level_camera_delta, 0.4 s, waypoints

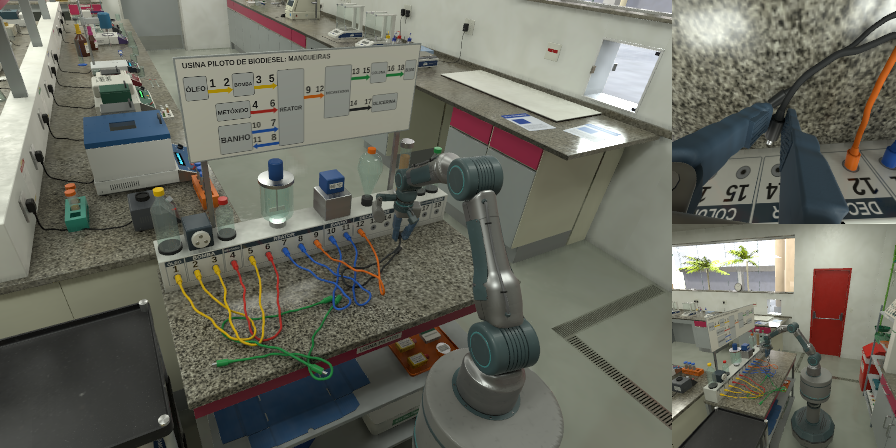R 263 896 1286, -3 100 8, -100 -2 -8, 16. Base. Camera 962, 2 55 83, 100 -4 0

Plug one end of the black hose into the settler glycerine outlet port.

R490507541501461497484
